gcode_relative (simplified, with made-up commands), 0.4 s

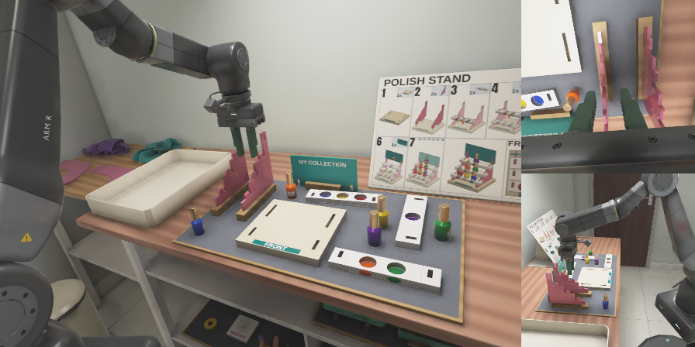R 576 -242 160, 0 0 -100, 41 91 0, 30. Base. Camera -164 -405 436, 90 17 -41, 11 -98 -16

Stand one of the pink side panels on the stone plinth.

G91 G1 X0.0 Y-7.9 Z-45.0
